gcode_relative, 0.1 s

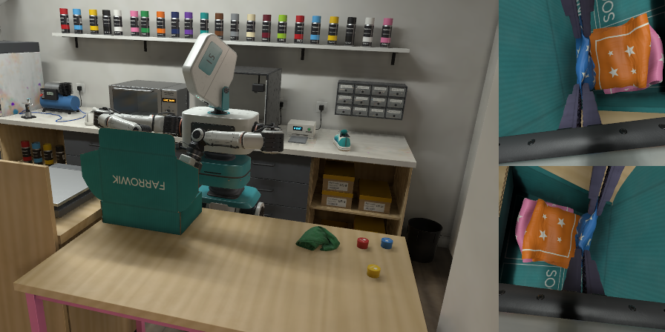R 410 -144 127, 40 41 -82, 89 1 45, 4. L 428 -37 122, 46 -20 -87, -89 -2 -47, 4. Base. Camera 1747 619 747, -91 -25 -32, -28 96 4

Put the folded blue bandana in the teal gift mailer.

T1 G91 G1 X-5.2 Y0.0 Z-5.7 A0.1 B0.9 C0.0 S0.0
T2 G91 G1 X-6.1 Y0.0 Z-5.5 A-0.1 B1.0 C0.0 S0.0
